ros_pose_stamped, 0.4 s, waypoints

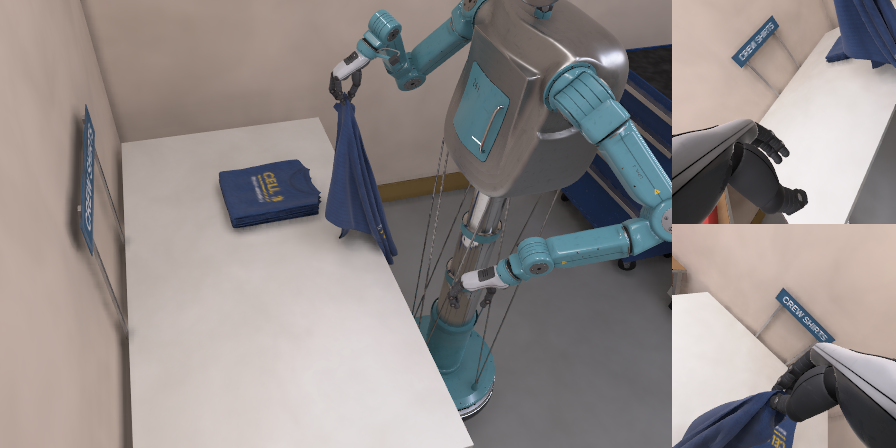R 407 -218 1408, 0 0 -100, 100 3 0, 0, tips 15 38 124, 21 53 126, 3 52 124. L 233 357 1155, 0 0 -100, -94 33 0, 50, tips 15 -14 124, 21 -79 125, 4 -79 125. Base. Camera 825 1092 2258, -21 -68 -70, -96 26 4
right_pose: {position: {x: 0.4071, y: -0.2177, z: 1.4083}, orientation: {x: 0.697, y: 0.717, z: 0.002, w: 0.000}}
right_gripper: {position: 0.0000}
right_thumb: {thumb_x: 0.0152, thumb_y: 0.0379, thumb_z: 0.1239}
right_index: {index_x: 0.0208, index_y: 0.0528, index_z: 0.1257}
right_middle: {middle_x: 0.0034, middle_y: 0.0519, middle_z: 0.1238}
left_pose: {position: {x: 0.2333, y: 0.3568, z: 1.1551}, orientation: {x: -0.579, y: 0.815, z: 0.002, w: 0.000}}
left_gripper: {position: 0.0501}
left_thumb: {thumb_x: 0.0152, thumb_y: -0.0142, thumb_z: 0.1242}
left_index: {index_x: 0.0208, index_y: -0.0792, index_z: 0.1252}
left_middle: {middle_x: 0.0040, middle_y: -0.0793, middle_z: 0.1251}
base: {forward: 0.0000, left: 0.0000, turn_left: 0.000}

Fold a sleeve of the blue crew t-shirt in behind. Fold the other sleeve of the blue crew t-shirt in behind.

right_pose: {position: {x: 0.4274, y: -0.1929, z: 1.4474}, orientation: {x: 0.682, y: 0.731, z: 0.001, w: 0.001}}
right_thumb: {thumb_x: 0.0191, thumb_y: 0.0680, thumb_z: 0.1096}
right_index: {index_x: 0.0192, index_y: 0.0317, index_z: 0.1156}
right_middle: {middle_x: 0.0048, middle_y: 0.0446, middle_z: 0.1199}
left_pose: {position: {x: 0.2492, y: 0.3646, z: 1.1535}, orientation: {x: -0.546, y: 0.838, z: 0.003, w: 0.001}}
left_thumb: {thumb_x: 0.0151, thumb_y: -0.0143, thumb_z: 0.1243}
left_index: {index_x: 0.0207, index_y: -0.0794, index_z: 0.1250}
left_middle: {middle_x: 0.0040, middle_y: -0.0791, middle_z: 0.1251}
